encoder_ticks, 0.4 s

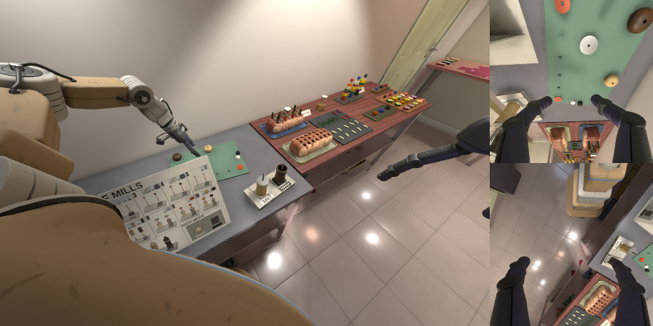R joints 135 15 -108 92 -84 43 72, 374 -165 439, 0 0 -100, 0 100 0, 126, tips 0 -74 146, 0 74 147. L joints 102 71 -123 85 -48 12 -14, 430 497 182, 32 -20 -93, 52 86 -1, 61, tips 0 39 146, 0 -38 146. Torso joints 672. Base. Head 30 48. Camera 84 42 679, 58 33 -75, 50 -87 0
3584,2219,814,3097,1092,2534,2869,126,0,-74,146,0,74,147,3213,2860,650,3011,1504,2186,1884,61,0,39,146,0,-38,146,672,0,0,2048,2389,2595

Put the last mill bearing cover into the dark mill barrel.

3584,2219,814,3096,1092,2534,2869,126,0,-74,146,0,74,147,2983,2791,651,2784,1701,2298,1805,61,0,39,146,0,-39,146,672,0,0,2048,2389,2595
